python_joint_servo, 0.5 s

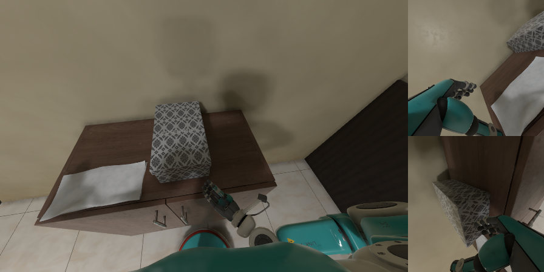R joints 20 55 -95 125 -80 -53 -84, 225 -48 128, 66 61 44, 48 11 -87, 56, tips 10 -2 82, 14 64 83, 2 64 83, -9 64 80, -18 64 70. L joints 133 133 -123 84 125 -54 -64, 208 434 153, 43 -21 -88, -90 0 -44, 63, tips 10 7 81, 14 -69 82, 2 -70 83, -8 -70 80, -18 -68 68. Torso joints 411. Head -9 52. Camera 105 -10 495, 61 -9 -78, -15 -99 0
right.servo_j([0.349, 0.964, -1.653, 2.175, -1.395, -0.922, -1.472])
right.gripper.move(0.056)
right.move_thumb(0.010, -0.002, 0.082)
right.move_index(0.014, 0.064, 0.083)
right.move_middle(0.002, 0.064, 0.083)
right.move_ring(-0.009, 0.064, 0.080)
right.move_little(-0.018, 0.064, 0.070)
left.servo_j([2.324, 2.330, -2.149, 1.463, 2.184, -0.937, -1.114])
left.gripper.move(0.063)
left.move_thumb(0.010, 0.007, 0.081)
left.move_index(0.014, -0.069, 0.082)
left.move_middle(0.002, -0.070, 0.083)
left.move_ring(-0.008, -0.070, 0.080)
left.move_little(-0.018, -0.068, 0.068)
torso.move(0.411)
head.move(-0.151, 0.899)

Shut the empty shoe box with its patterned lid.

right.servo_j([0.227, 1.284, -1.747, 2.224, -1.770, -1.035, -1.157])
right.move_little(-0.019, 0.064, 0.070)
left.servo_j([2.328, 2.326, -2.152, 1.459, 2.184, -0.936, -1.114])
left.move_thumb(0.010, 0.008, 0.082)
left.move_index(0.014, -0.070, 0.082)
left.move_little(-0.019, -0.069, 0.067)
head.move(-0.149, 0.899)
